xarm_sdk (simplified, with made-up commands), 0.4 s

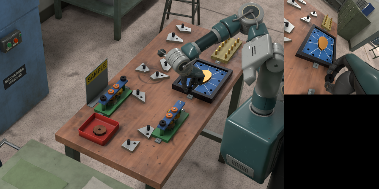R 439 -176 113, -2 1 -100, -10 -100 -1, 18, tips 15 30 124, 24 62 125, 6 62 125, -10 42 56, -22 42 51. Base. Camera -361 1112 1347, 48 -59 -65, -76 -65 3
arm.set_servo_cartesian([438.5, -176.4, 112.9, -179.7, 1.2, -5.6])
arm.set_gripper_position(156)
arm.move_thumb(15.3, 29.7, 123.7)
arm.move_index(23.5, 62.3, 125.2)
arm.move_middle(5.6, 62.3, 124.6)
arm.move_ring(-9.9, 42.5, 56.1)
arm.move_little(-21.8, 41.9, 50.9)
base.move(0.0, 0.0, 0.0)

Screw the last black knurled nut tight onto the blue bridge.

arm.set_servo_cartesian([437.0, -157.8, 116.4, -179.1, 0.4, 38.4])
arm.set_gripper_position(25)
arm.move_thumb(17.1, 48.5, 117.8)
arm.move_index(21.9, 52.9, 122.1)
arm.move_middle(5.4, 53.8, 120.8)
arm.move_ring(-9.9, 42.6, 55.9)
arm.move_little(-21.2, 41.0, 51.6)
